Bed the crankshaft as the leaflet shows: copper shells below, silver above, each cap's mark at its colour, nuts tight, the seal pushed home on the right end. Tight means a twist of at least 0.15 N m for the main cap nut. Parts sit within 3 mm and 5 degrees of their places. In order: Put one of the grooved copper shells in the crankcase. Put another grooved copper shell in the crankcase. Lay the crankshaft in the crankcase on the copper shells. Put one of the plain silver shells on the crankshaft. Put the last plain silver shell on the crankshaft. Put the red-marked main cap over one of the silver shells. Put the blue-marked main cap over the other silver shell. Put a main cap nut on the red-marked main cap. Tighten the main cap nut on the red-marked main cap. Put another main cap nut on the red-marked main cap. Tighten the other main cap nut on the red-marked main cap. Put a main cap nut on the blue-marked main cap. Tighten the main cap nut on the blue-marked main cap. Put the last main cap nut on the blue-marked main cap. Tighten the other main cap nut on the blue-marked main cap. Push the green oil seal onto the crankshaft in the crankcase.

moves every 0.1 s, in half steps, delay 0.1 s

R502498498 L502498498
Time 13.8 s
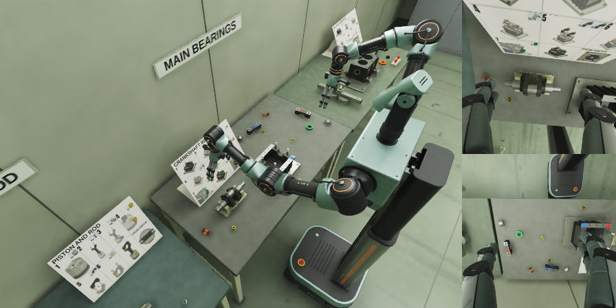C549 R613727530500600500439500421126t500425646i512574647m488574647e685640508 L468769455500600500561500579126t500575645i512426647m488426647e528736409

R502494498 L502494498
R502484498e494482501 L502484498e498482500
R502470496e494466501 L502470496e498466500
R502456496e494456501 L502456496e498456500
R504448496e495452494 L502448496e496452502
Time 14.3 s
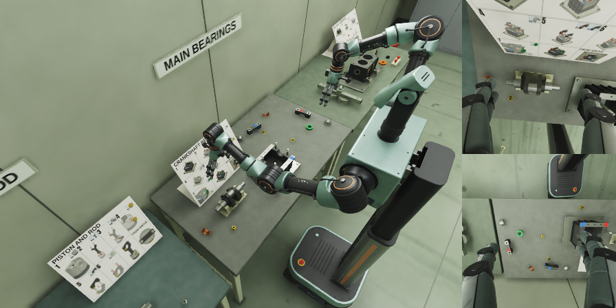C549 R613722530500600500439500421126t500425646i512574647m488574647e685637508 L468764455500600500561500579126t500575645i512426647m488426647e528732409

R502448498e493452495 L502448498e496452502
R502454498e494454497 L502454498e498454502
R502460498e494458501 L500458498e498456500
R502460498e494458501 L500460498e498456500
R502456496e494454499 L502456498e498454500
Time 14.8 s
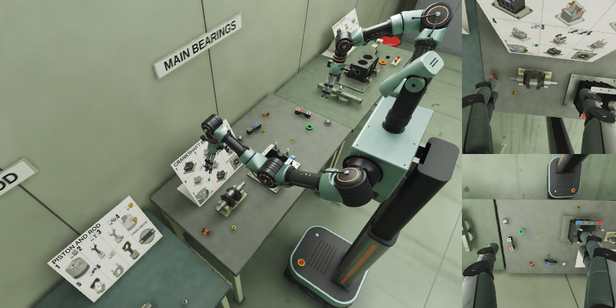C549 R613710530500600500439500421126t500425646i512574647m488574647e685625507 L468752455500600500561500579126t500575645i512426647m488426647e528721409

R502456496e494454499 L502456496e498456500
R502458496e494458501 L502458496e498456500
R502458498e494458501 L502458496e498456500
R502460498e494458501 L502460498e500458500
R502468498e494462505 L502468498e500460500
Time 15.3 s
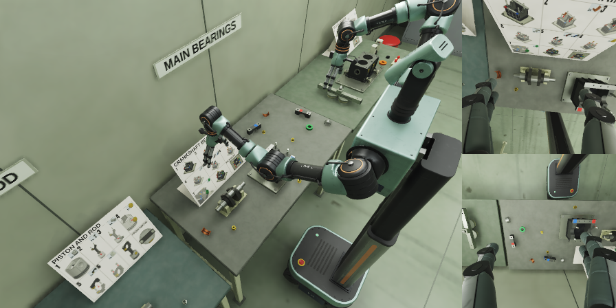C549 R613699530500600500439500421126t500425646i512574647m488574647e685614507 L468740454500600500561500579126t500575645i512426647m488426647e528709409

R502480496e495470509 L502480498e500468500
R502492496 L502492498
hold
hold
R502496498
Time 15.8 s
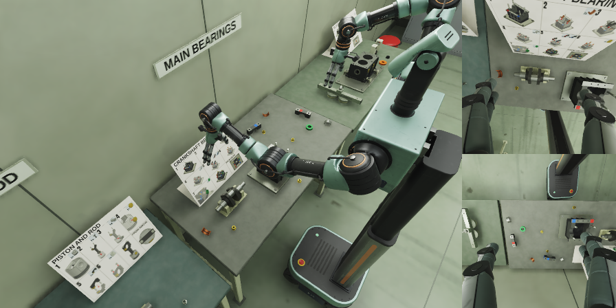C549 R613695530500600500439500421126t500425646i512574647m488574647e685608509 L468737455500600500561500579126t500575645i512426647m488426647e528704409

hold
hold
hold
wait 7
L492478497505500506500
L480456496507498511500
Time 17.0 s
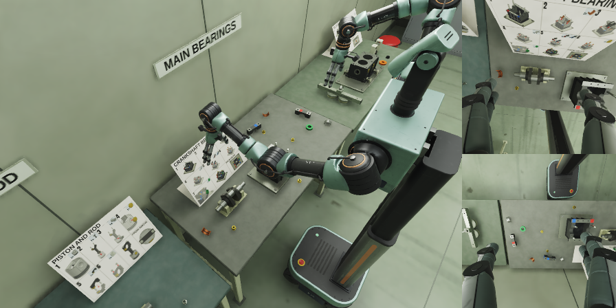C549 R613695530500600500439500421126t500425646i512574647m488574647e685608508 L468737455500600500561500579126t500575645i512426647m488426647e528704409

L469430493510496517500
L465414491514496521500
L465402489514496525500
L467402487514496525500
L473402487514496525500
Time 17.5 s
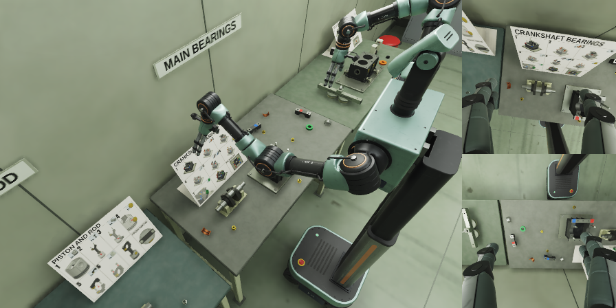C549 R613695530500600500439500421126t500425646i512574647m488574647e685608508 L459716454481598511558502582126t500575645i512426647m488426647e525701407

L476402484514496525500
L478398480514496525500
L484402477514496525500
L488400475514496525500
L494400475514496525500
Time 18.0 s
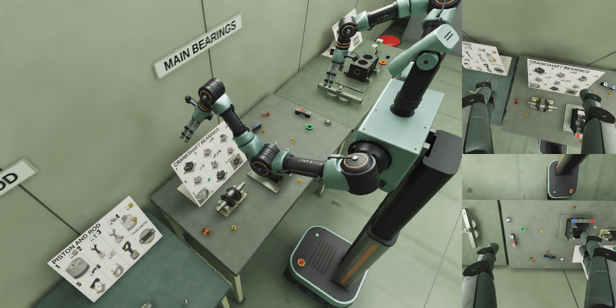C549 R613695530500600500439500421126t500425646i512574647m488574647e685608508 L452689450458588523554504584126t500575645i512426647m488426647e521696405

L497402474512496525500
L501402470513496527500
L505402467513496527500
L509404467514496525500
L513404465514496525500
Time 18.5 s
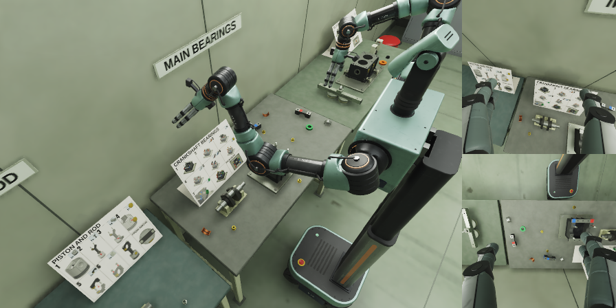C549 R613695530500600500439500421126t500425646i512574647m488574647e685608508 L451662443438572531550506587126t500575645i512426647m488426647e518690403

L516408462512496525500
L522410460513496527500
L526410459513496527500
L530412459512496525500
L532420459512496525500
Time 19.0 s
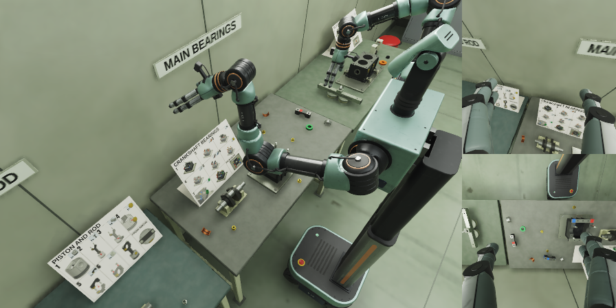C549 R613695530500600500439500421126t500425646i512574647m488574647e685608508 L456637433422551536545506589126t500575645i512426647m488426647e515685400

L536422456513496527500
L540424456512496525500
L544426454512496525500
L544430456512496525500
L539446462508498521500
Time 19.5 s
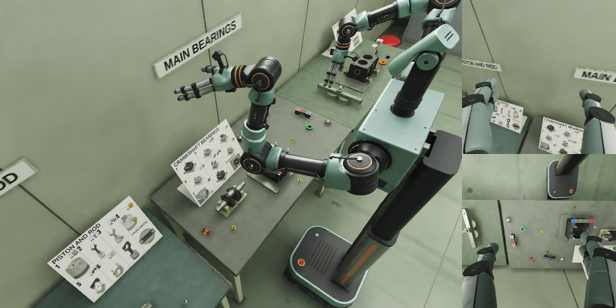C549 R613695530500600500439500421126t500425646i512574647m488574647e685608508 L466616422411527538540506591126t500575645i512426647m488426647e512679397

L529460471506498516500
L517480484
L505494493502500502500
hold
hold
